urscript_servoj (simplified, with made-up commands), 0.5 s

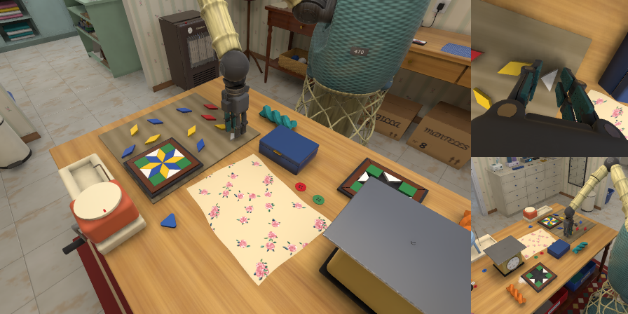R joints 140 46 14 126 -78 -45 -104, 569 -338 45, 0 0 -100, 41 91 0, 36. Torso joints 604. Base. Camera 1185 -66 577, -64 -29 -71, -40 92 -1
servoj([2.4481, 0.8024, 0.2414, 2.2024, -1.3578, -0.7813, -1.8144])
rq_move(172)
set_torso([0.604])
set_base([0.000, 0.000, 0.0000])

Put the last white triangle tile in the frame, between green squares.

servoj([2.4200, 0.8012, 0.2424, 2.1985, -1.3850, -0.7651, -1.7963])
set_torso([0.605])
set_base([0.000, 0.000, 0.0002])
